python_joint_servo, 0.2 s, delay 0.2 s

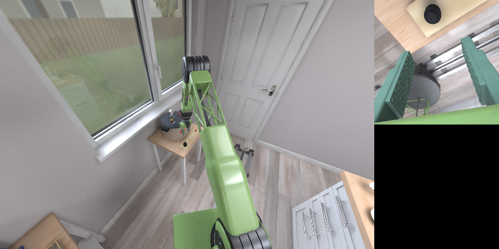R joints -5 56 101 0 23 -29, 876 75 200, 0 0 -100, 55 -83 0, 58. Torso joints 838. Base. Head -8 41. Camera 23 183 1048, 75 -10 -66, -14 -99 0
arm.servo_j([-0.091, 0.976, 1.763, 0.007, 0.405, -0.498])
arm.gripper.move(0.058)
torso.move(0.838)
base.move(0.000, 0.000, 0.000)
head.move(-0.138, 0.715)

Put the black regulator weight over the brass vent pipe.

arm.servo_j([-0.089, 1.079, 1.761, 0.009, 0.305, -0.754])
head.move(-0.135, 0.716)
